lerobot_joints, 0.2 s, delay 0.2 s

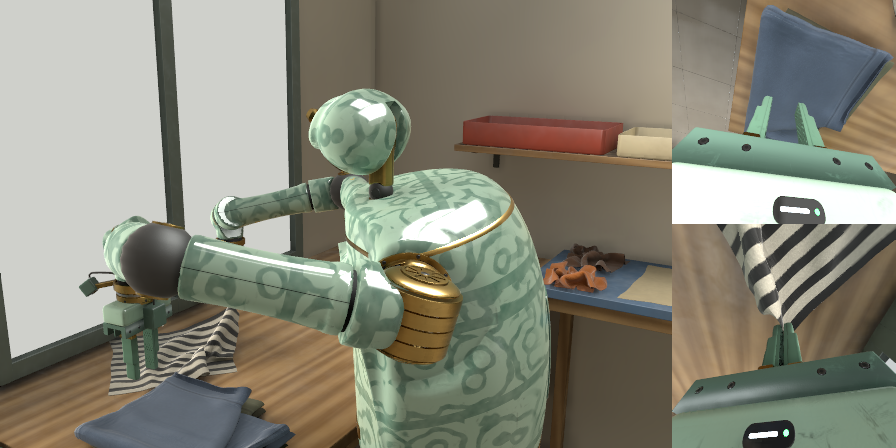R joints 72 89 -69 89 117 -92 -46, 427 -581 83, 1 0 -100, 96 -27 1, 2. L joints 119 3 -106 82 134 -92 74, 515 -37 168, 0 0 -100, -48 -88 0, 33. Torso joints 204. Base. Camera 233 1057 685, -3 -97 -25, -100 4 -1
{"right_j1.pos": 71.7, "right_j2.pos": 89.0, "right_j3.pos": -69.1, "right_j4.pos": 89.3, "right_j5.pos": 117.4, "right_j6.pos": -92.5, "right_j7.pos": -46.4, "right_grip.pos": 2, "left_j1.pos": 119.1, "left_j2.pos": 2.9, "left_j3.pos": -106.2, "left_j4.pos": 81.9, "left_j5.pos": 134.4, "left_j6.pos": -92.2, "left_j7.pos": 73.8, "left_grip.pos": 30, "t1.pos": 204.4, "forward.pos": 0.0, "left.pos": 0.0, "turn_left.pos": 0.0}

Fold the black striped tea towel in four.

{"right_j1.pos": 71.8, "right_j2.pos": 88.2, "right_j3.pos": -68.9, "right_j4.pos": 89.3, "right_j5.pos": 117.1, "right_j6.pos": -92.9, "right_j7.pos": -45.4, "right_grip.pos": 0, "left_j1.pos": 119.1, "left_j2.pos": 2.8, "left_j3.pos": -106.2, "left_j4.pos": 81.9, "left_j5.pos": 134.4, "left_j6.pos": -92.2, "left_j7.pos": 73.9, "left_grip.pos": 30, "t1.pos": 204.4, "forward.pos": 0.0, "left.pos": -0.5, "turn_left.pos": -0.3}
